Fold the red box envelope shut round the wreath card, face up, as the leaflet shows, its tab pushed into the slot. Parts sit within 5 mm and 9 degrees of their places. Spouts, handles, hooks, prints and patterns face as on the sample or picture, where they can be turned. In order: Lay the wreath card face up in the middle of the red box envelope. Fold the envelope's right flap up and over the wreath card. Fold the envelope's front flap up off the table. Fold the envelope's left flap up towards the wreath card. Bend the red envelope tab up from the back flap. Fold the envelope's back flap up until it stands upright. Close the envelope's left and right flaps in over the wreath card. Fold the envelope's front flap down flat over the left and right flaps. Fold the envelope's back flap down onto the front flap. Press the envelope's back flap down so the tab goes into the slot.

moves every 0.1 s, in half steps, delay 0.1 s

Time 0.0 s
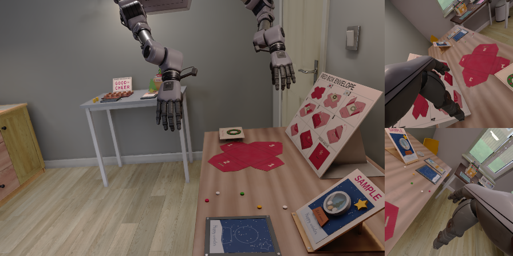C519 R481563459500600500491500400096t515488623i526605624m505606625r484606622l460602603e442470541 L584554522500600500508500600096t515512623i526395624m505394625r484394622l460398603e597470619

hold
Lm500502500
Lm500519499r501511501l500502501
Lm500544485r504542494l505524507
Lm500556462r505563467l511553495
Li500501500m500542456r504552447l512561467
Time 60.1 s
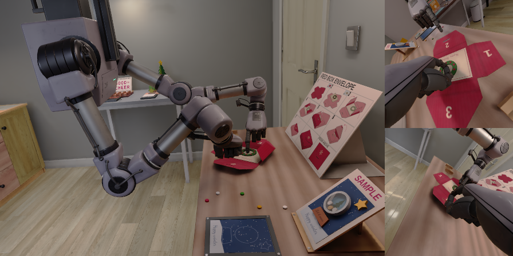C519 R516598439502600508538492592000t533578595i527611621m505540564r489538559l473536555e437588417 L551608497499600508530493595000t533422594i526390621m505460564r489463559l473464555e483550513

R483508485497502500500
R475514476496504501500
R470524470496504501500 Li499511504
R474530475496504501500 Li499512504
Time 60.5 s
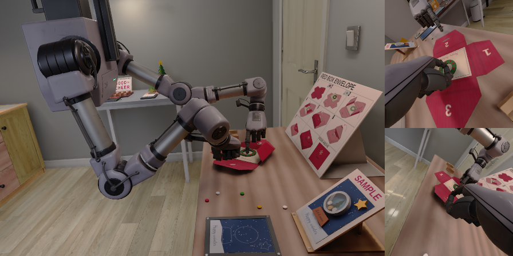C519 R514599436502600507540493592000t533578595i527611621m505540564r489538559l473536555e434589414 L551608498499600508530493595000t533422594i527387620m505460564r489463559l473464555e483550513

R484532487
R494526499 Li499513504
R499516506
R503508507 Li499512504
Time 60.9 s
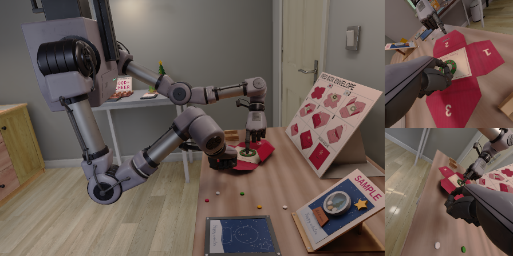C519 R511605433502600505541495591000t533578595i527611621m505540564r489538559l473536555e429590411 L551608497499600508530493595000t533422594i527387621m505460564r489463559l473464555e483550513

R503504507 Li499513504
R505502509 Li499513504
R506500511 Li499514504
R506498511 Li499514504
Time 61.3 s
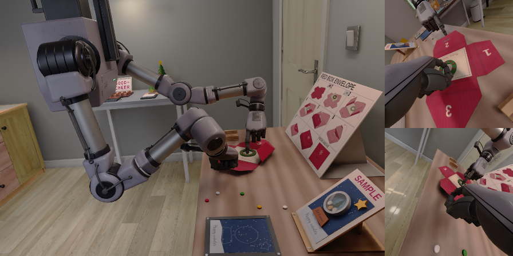C519 R512606435502600505541495591000t533578595i526604623m505540564r489538559l473536555e430589414 L551608497499600508530493595000t533422594i527389621m505460564r489463559l473464555e483550513

R505492509
R505484509
R507474512
R511470517502500499500i501510497
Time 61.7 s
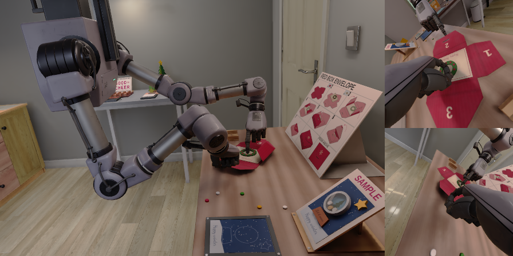C519 R513604436502600505541495591000t533578595i526602624m505540564r489538559l473536555e432589416 L551608497499600507530493595000t533422594i526391621m505460564r489463559l473464555e483550513

R516472520506496501500
R514480517506494501500i501511496
R506492508i501512495
hold
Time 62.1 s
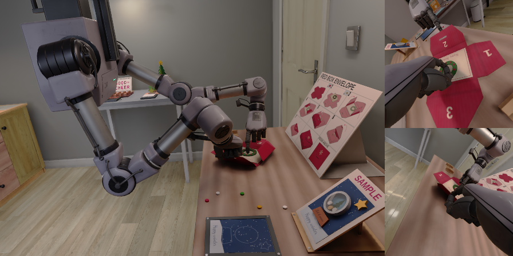C519 R517598439502600508538492592000t533578595i526610621m505540564r489538559l473536555e438588418 L551608497499600508530493595000t533422594i526390621m505460564r489463559l473464555e483550513

hold
Ri500503499 Li499511504
hold
R502506499503498500500
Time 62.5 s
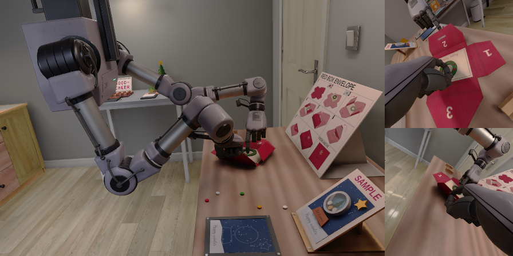C519 R517598440502600508538492592000t533578595i527617618m505540564r489538559l473536555e438588418 L551608497499600508530493595000t533422594i526390621m505460564r489463559l473464555e483550513

R512514498508492501500i500498501
R518522500511488501500i500496501
R521528506514488501500i500496502
R520534515514486501500i500497501 Li499511503
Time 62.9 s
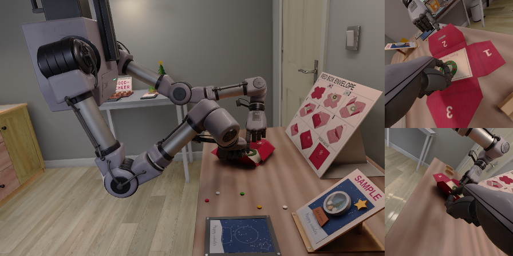C519 R520600440501599513533488594000t533578595i527615620m505540564r489538559l473536555e440587414 L551608497499600508529493595000t533422594i526390622m505460564r489463559l473464555e483550513

R519536518511486501500i500498501
R515536519508490501500i500499500
R511536517i500499500
R506534513i500499500
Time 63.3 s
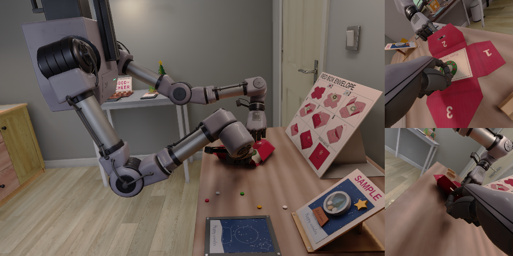C519 R525608444498598521524480595000t533578595i527611621m505540564r489538559l473536555e445586412 L551608497499600508530493595000t533422594i526390621m505460564r489463559l473464555e483550513

R502528512
R499520511
R500512510
R502504509
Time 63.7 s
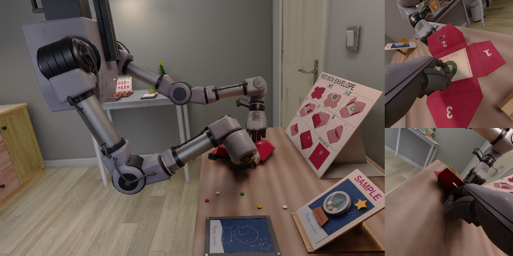C519 R526613447498598522524479595000t533578595i526610621m505540564r489538559l473536555e445586416 L551608497499600508530493595000t533422594i526390621m505460564r489463559l473464555e483550513

R501502507
R498500504 Li499510503
R498496501i500501500
R498492501
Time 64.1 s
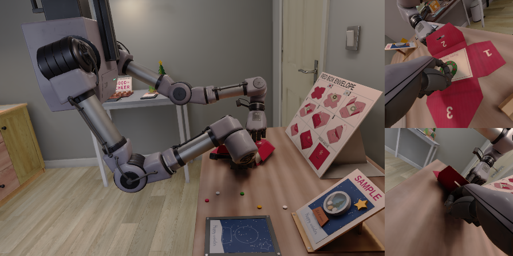C519 R527613448499598522524479595000t533578595i526609622m505540564r489538559l473536555e446586417 L551608497499600508530493595000t533422594i526391622m505460564r489463559l473464555e483550513

R500490503i500502500
R500488503
R499488506i500503499
R501490507
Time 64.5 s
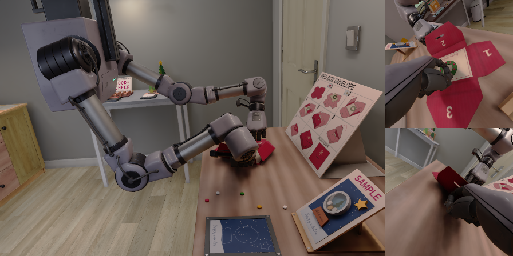C519 R528611448499598521524480595000t533578595i526608622m505540564r489538559l473536555e447586418 L551608497499600508529493595000t533422594i526390621m505460564r489463559l473464555e483550513

R501492507
R502492509i500503498
R502494509i500504498 Li499510503
R503496510
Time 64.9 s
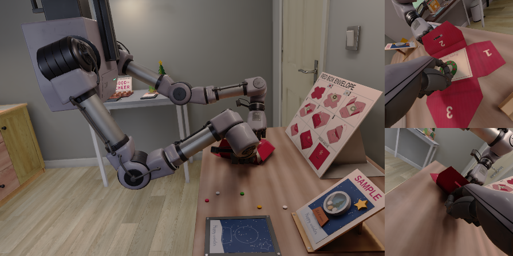C519 R529609450498598521524480595000t533578595i526607623m505540564r489538559l473536555e448585420 L551608497499600508529493595000t533422594i526390621m505460564r489463559l473464555e483550513

R505498509i501507497
R502500506
Ri501507497
R496502501i501505498
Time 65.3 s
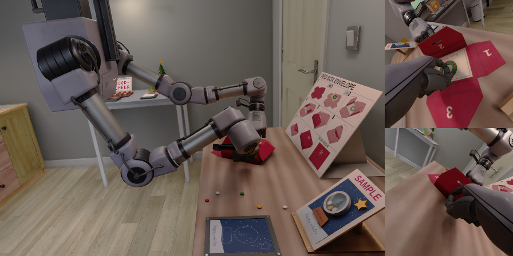C519 R531608452498598521524480595000t533578595i526609621m505540564r489538559l473536555e450584421 L551608497499600508529493595000t533422594i526390621m505460564r489463559l473464555e483550513

hold
hold
hold
R488496489
